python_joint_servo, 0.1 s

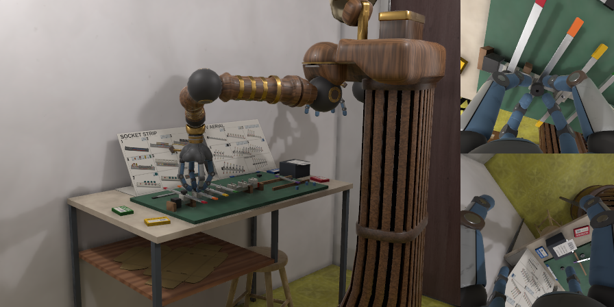R joints 102 116 -95 106 114 -79 -89, 450 -678 318, 0 0 -100, 0 100 0, 195, tips 0 -110 179, 109 0 179, 0 109 179, -109 0 179. L joints 63 96 -108 118 87 -71 -161, 580 323 89, 0 0 -100, 81 -58 0, 35, tips 0 27 178, 28 0 178, 0 -27 178, -27 0 179. Torso joints 343. Base. Camera -612 1918 573, 53 -83 -17, -84 -54 0
right.servo_j([1.778, 2.026, -1.651, 1.850, 1.995, -1.378, -1.558])
right.gripper.move(0.195)
right.move_thumb(0.000, -0.110, 0.179)
right.move_index(0.109, 0.000, 0.179)
right.move_middle(0.000, 0.109, 0.179)
right.move_ring(-0.109, 0.000, 0.179)
left.servo_j([1.096, 1.679, -1.880, 2.062, 1.521, -1.247, -2.804])
left.gripper.move(0.035)
left.move_thumb(0.000, 0.027, 0.178)
left.move_index(0.028, 0.000, 0.178)
left.move_middle(0.000, -0.027, 0.178)
left.move_ring(-0.027, 0.000, 0.179)
torso.move(0.343)
base.move(0.000, 0.000, 0.000)

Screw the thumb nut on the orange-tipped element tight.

right.servo_j([1.778, 2.027, -1.650, 1.849, 1.996, -1.379, -1.559])
left.servo_j([1.099, 1.673, -1.871, 2.064, 1.521, -1.258, -2.420])
left.gripper.move(0.037)
left.move_thumb(0.000, 0.029, 0.178)
left.move_index(0.029, 0.000, 0.179)
left.move_middle(0.000, -0.028, 0.179)
left.move_ring(-0.028, 0.000, 0.179)
